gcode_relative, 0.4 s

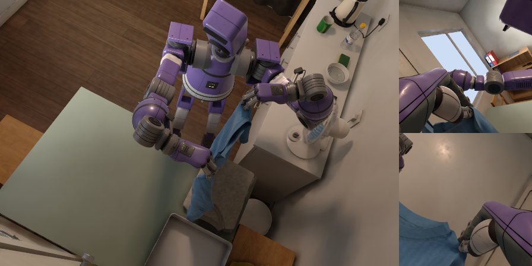R 594 -33 1511, 23 63 -75, 25 70 67, 0, tips 14 39 125, 22 48 125, 6 49 127, -12 47 122. L 342 59 1513, 10 -50 -86, -18 84 -51, 0, tips 16 -40 125, 21 -51 126, 5 -51 126, -13 -47 122. Base. Camera 895 -192 2426, -41 11 -91, -10 98 16

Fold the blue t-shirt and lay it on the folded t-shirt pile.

T2 G91 G1 X0.0 Y0.0 Z0.0 A0.0 B0.0 C0.0 S0.3
M100 (base) -16.8 -46.9 0.1
